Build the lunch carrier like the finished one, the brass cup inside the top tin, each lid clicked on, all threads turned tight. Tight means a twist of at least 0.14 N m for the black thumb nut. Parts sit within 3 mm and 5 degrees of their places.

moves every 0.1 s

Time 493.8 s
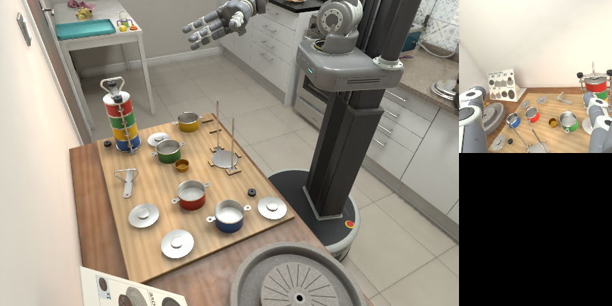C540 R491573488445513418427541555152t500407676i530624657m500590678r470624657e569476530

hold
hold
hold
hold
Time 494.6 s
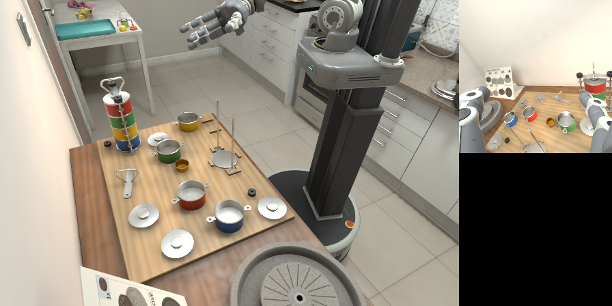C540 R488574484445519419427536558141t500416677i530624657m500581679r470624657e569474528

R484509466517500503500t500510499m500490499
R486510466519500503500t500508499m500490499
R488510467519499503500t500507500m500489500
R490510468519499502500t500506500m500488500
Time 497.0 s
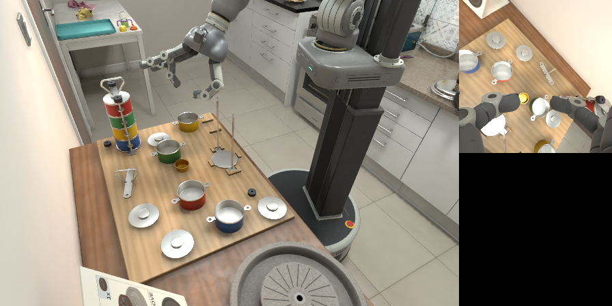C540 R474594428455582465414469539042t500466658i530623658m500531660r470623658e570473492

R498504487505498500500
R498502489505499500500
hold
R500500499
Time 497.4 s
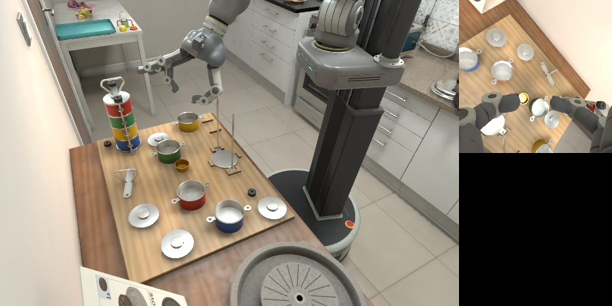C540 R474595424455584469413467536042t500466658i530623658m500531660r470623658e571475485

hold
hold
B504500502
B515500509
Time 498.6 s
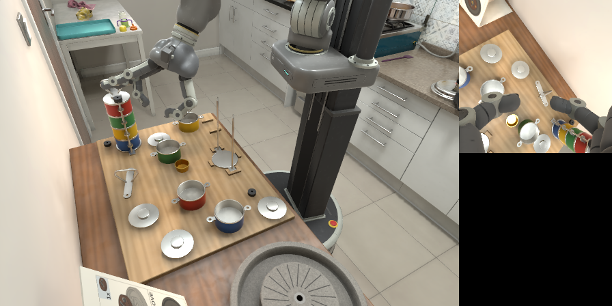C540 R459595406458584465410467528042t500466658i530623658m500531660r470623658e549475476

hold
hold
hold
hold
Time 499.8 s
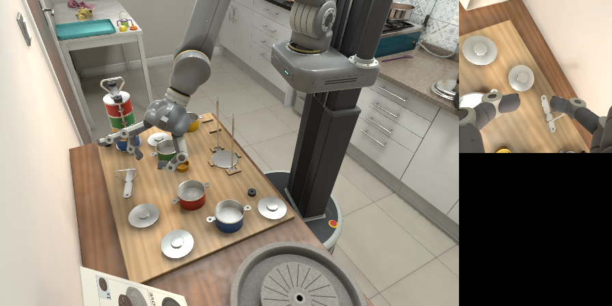C540 R450632394457582461410461518042t500466658i530623658m500531660r470623658e522493463

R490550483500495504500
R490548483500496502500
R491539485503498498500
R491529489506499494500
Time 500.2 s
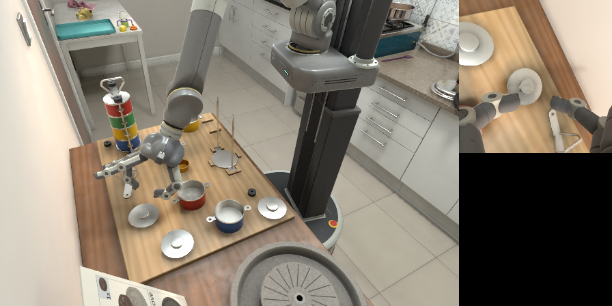C540 R446651387460583462409461512042t500466658i530623658m500531660r470623658e511509454

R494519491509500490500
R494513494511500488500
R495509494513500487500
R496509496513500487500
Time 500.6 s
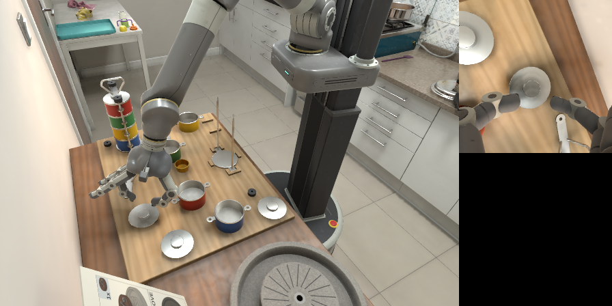C540 R444657385476595478403477507042t500466658i530623658m500531660r470623658e515518442

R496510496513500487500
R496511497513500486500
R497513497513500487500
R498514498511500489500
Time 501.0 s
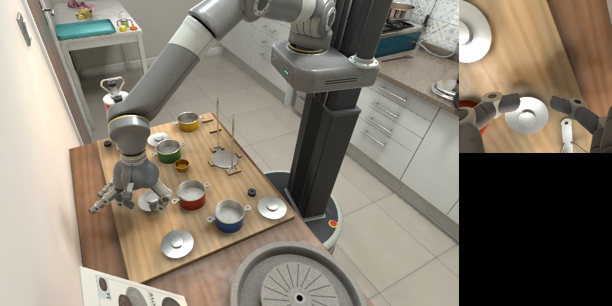C540 R443663384496600497400496504042t500466658i530623658m500531660r470623658e513535434

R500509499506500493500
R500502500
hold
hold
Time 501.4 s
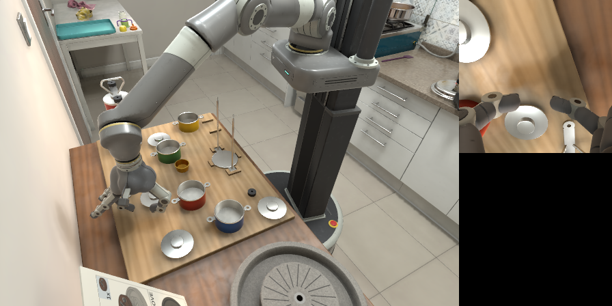C540 R443664384500600500400500504042t500466658i530623658m500531660r470623658e510542433

R502493507500493500500
R504487514500485500500
R504486518500482500500
R504491518500482500500
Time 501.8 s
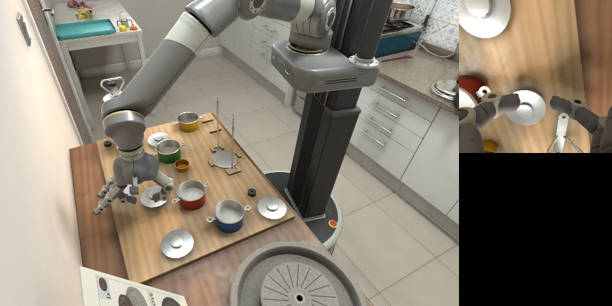C540 R444660390500600500402500482042t500466658i530623658m500531660r470623658e510535436

R504496516500482500500
R505498517501482500500
R505501518501482500500
R503505517500482500500
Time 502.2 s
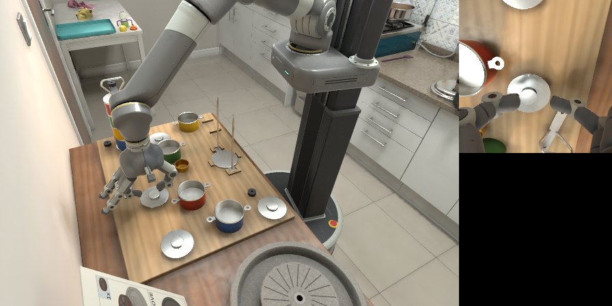C540 R446659397499600500411499455042t500466658i530623658m500531660r470623658e509528440

R503512514500482499500
R502514512500484500500
R501510507500491500500
R500503502500497500500
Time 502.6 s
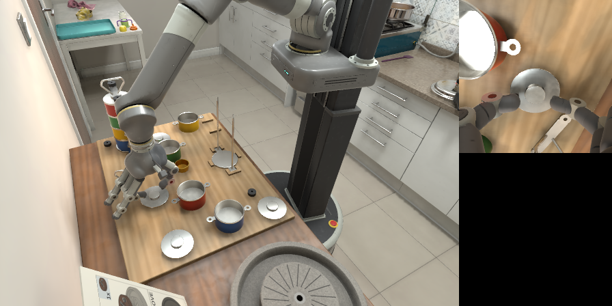C540 R447664401500600499421499439042t500466658i530623658m500531660r470623658e506528444

hold
hold
R500504500
R500507500
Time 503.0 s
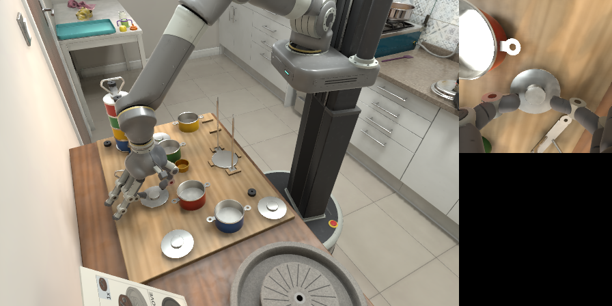C540 R447665401500600500421500439042t500466658i530623658m500531660r470623658e506528444

R500508499
R500506499
R500503500
hold
Rt500506500m500495500
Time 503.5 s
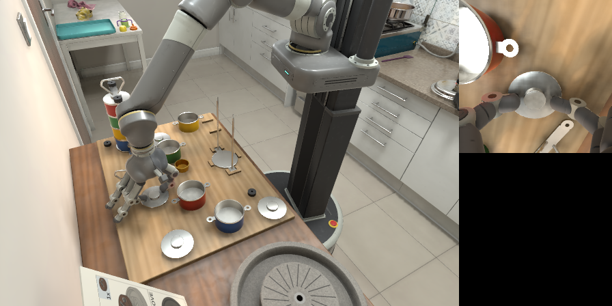C540 R447667401500600500421500439042t500466658i530623658m500531660r470623658e505530443

hold
Rt500506500m500495500
Rm500495500
Rt500503500m500495500
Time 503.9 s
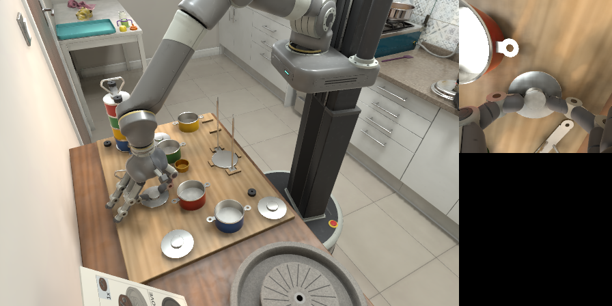C540 R447667401500600500421500439030t500472658i530623658m500526660r470623658e505530443

Rm500495500
Rt500503500m500495500
Rt500499499m500498499
Rt500501498i500499501m500496497r500499501
Rt500502498i500495504m500495497r500495504
Rt500504499i500493506m500495498r500493506
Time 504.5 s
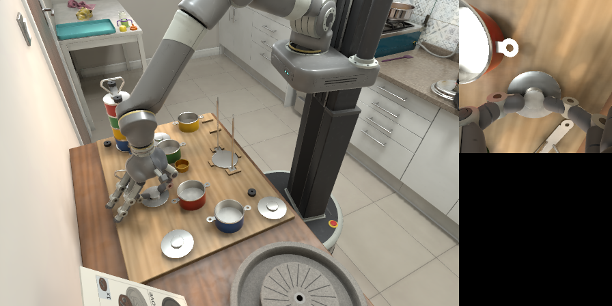C540 R447667401500600500421500439026t500472658i530621660m500521659r470621660e505530443

R500498500i500493505r500493505
R500495500i500494505r500494505
R500492500t500504498i500494504m500494498r500494504
R500490500t500504498i500493505r500493505
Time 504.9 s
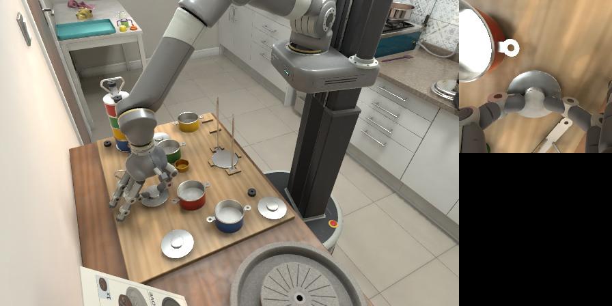C540 R447665401500600500421500439025t500473658i530614666m500522660r470614666e506529443

R500488500501500500500i500495503r500495503
R500487501
R500485500
R500485500i500504497r500504497
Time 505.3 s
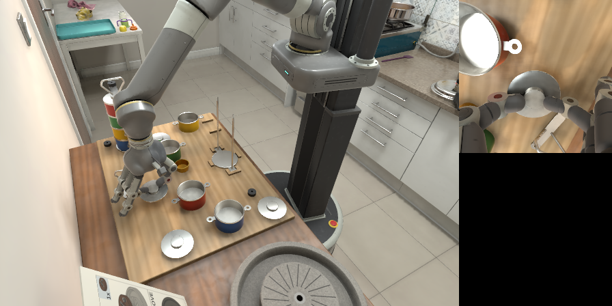C540 R447660401499600500421500439025t500473658i530603673m500521660r470603673e507525444

R501491500500500499500
hold
hold
R501490512500498500500
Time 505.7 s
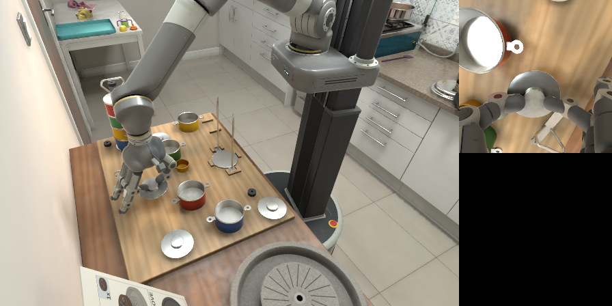C540 R447658401500600500421501439025t500473658i530602674m500521660r470602674e508524445

R502481525499496500500
R503479536499494500500
R504484544499492500500
R504490547498490500500
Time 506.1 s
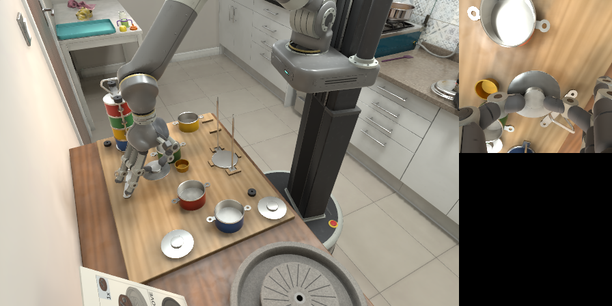C540 R448650415500600499427499432025t500473658i530602674m500521660r470602674e508512454

R504494548498489500500
R503498549499489500500
R503501547499489499500
R503503542499491499500
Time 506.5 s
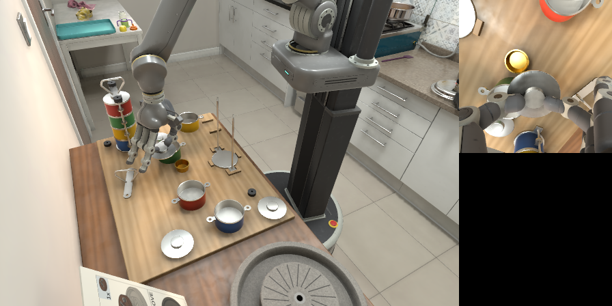C540 R450649436500600496440497420025t500473658i530602674m500521660r470602674e506503469

R501503537500493500500
R501503529500495500500
R500503521
R500502511500499500500
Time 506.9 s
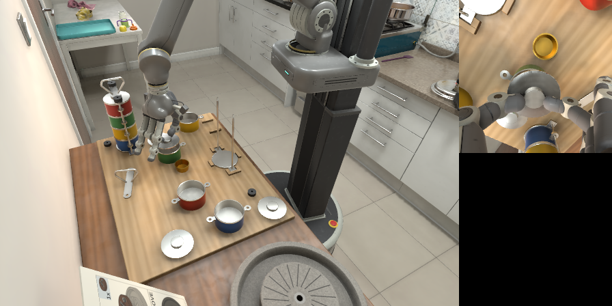C540 R450650450500600495446496416025t500473658i530602674m500521660r470602674e503501478

hold
hold
hold
R500505501499500500500
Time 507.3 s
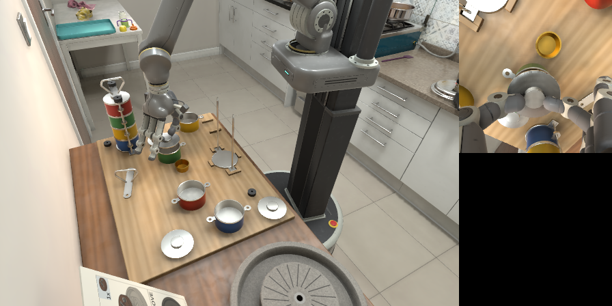C540 R451650450500600495447496415025t500473658i530602674m500521660r470602674e503501478

R500510501497500500500
R500512501
R500510501
R501508499
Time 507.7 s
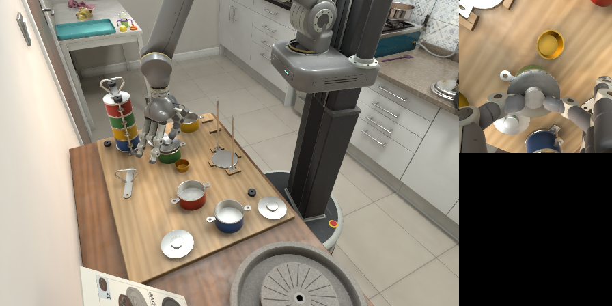C540 R451655451500600493447494416025t500473658i530602674m500521660r470602674e500504480

R500506499
R500507500
R500509500
R500511500
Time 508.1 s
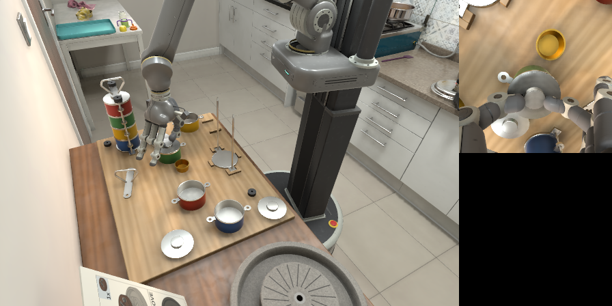C540 R450657451500600492447493416026t500473657i530602674m500522659r470602674e499506479

R501514501
R501517501500500500500
R500518501
R500517501
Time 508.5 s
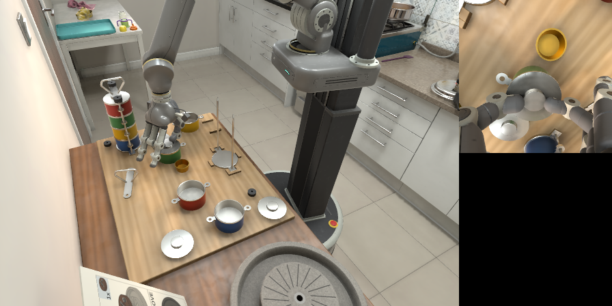C540 R451659450499600492447493416027t500472656i530602674m500523656r470602674e498507479

R500516501
R500509501
R500502501
R501498501
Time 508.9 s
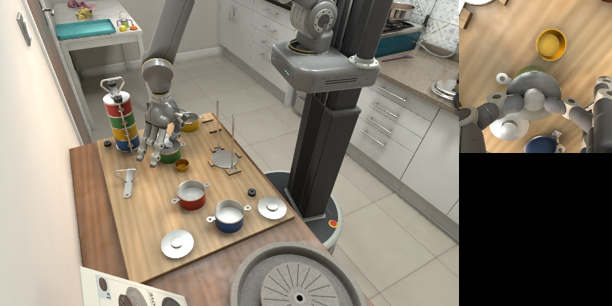C540 R450658450500600493447494416026t500472657i530602674m500522658r470602674e499506479

R501495501
R500495501t500504499i500508495r500508495
R500496500i500509494r500509494
R500496500m500493497
